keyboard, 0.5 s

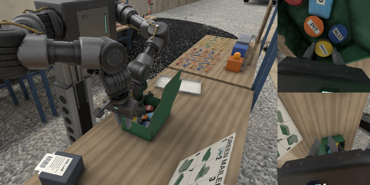R -44 456 499, 9 98 17, -87 0 49, 30. L 1 634 714, 0 100 0, 38 0 -92, 54. Base. Camera 1483, 1 54 84, 100 -2 0

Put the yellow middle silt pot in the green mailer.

L> f13 z15
